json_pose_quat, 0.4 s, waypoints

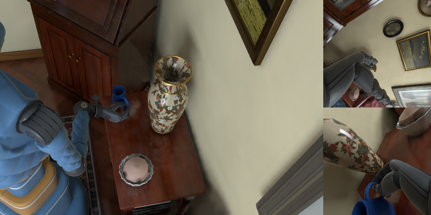R 491 -273 97, 97 -16 -21, -22 -91 -34, 1, tips 16 36 123, 24 54 124, 6 54 124, -13 47 120. L 401 52 682, -31 -94 15, -87 34 36, 96, tips 17 13 122, 29 -106 123, 6 -107 125, -18 -107 121. Camera -323 -804 1609, 50 22 -84, 53 -84 10
{"right": {"position": [0.491, -0.273, 0.097], "rotation": [0.061, -0.750, 0.201, -0.627], "gripper": 0.001, "thumb": [0.016, 0.036, 0.123], "index": [0.024, 0.054, 0.124], "middle": [0.006, 0.054, 0.124], "ring": [-0.013, 0.047, 0.120]}, "left": {"position": [0.401, 0.052, 0.682], "rotation": [0.686, 0.473, -0.449, 0.323], "gripper": 0.096, "thumb": [0.017, 0.013, 0.122], "index": [0.029, -0.106, 0.123], "middle": [0.006, -0.107, 0.125], "ring": [-0.018, -0.107, 0.121]}}

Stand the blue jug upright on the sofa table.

{"right": {"position": [0.490, -0.273, 0.085], "rotation": [0.076, -0.747, 0.212, -0.626], "gripper": 0.000, "thumb": [0.023, 0.063, 0.111], "index": [0.023, 0.039, 0.118], "middle": [0.006, 0.041, 0.117], "ring": [-0.013, 0.043, 0.117]}}
